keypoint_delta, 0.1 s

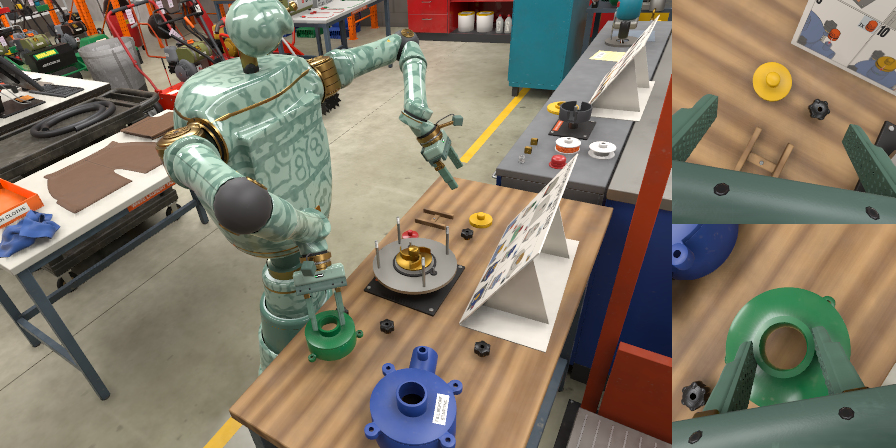R -118 764 730, 8 83 -55, -99 -1 -16, 49. L 252 696 1188, 49 86 -16, -31 0 -95, 110. Base. Camera 1717, -8 57 82, 99 13 0

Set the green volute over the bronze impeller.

R514449513510499512535499496 L500500501 B500500500
